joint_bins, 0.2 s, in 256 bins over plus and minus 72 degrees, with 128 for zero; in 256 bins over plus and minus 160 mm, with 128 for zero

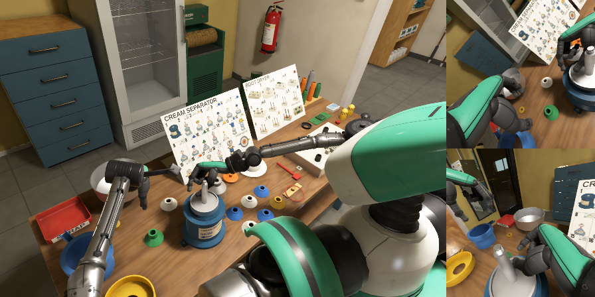R joints 97 11 -106 83 111 -11 33, 491 238 910, -36 66 -66, 82 57 12, 7, tips 15 31 124, 16 63 126, 6 44 74, -10 40 66, -22 39 59. L joints 79 102 -64 122 87 -56 15, 459 394 980, 0 0 -100, -99 14 0, 57, tips 15 -11 124, 24 -83 126, 6 -83 125, -10 -40 66, -21 -39 59. Torso joints 218. Camera -80 401 1586, 70 -31 -64, -36 -93 6

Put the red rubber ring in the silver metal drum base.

128 128 128 128 128 128 128 18 128 128 128 128 128 128 128 128 128 128 128 128 128 128 128 128 128 128 128 128 128 128 150 128 128 128 128 128 128 128 128 128 128 128 128 128 128 128 128
